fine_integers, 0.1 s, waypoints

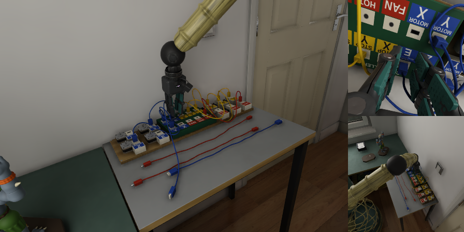R 840 -13 809, 17 -2 -99, 9 100 0, 25. Base. Camera 182 390 1174, 76 -46 -46, -56 -82 -11
84028,-1345,80927,1273,29668,-164,2480,0,0,0

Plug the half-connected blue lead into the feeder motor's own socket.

80422,-1303,89927,1394,32457,-69,2587,6,0,5
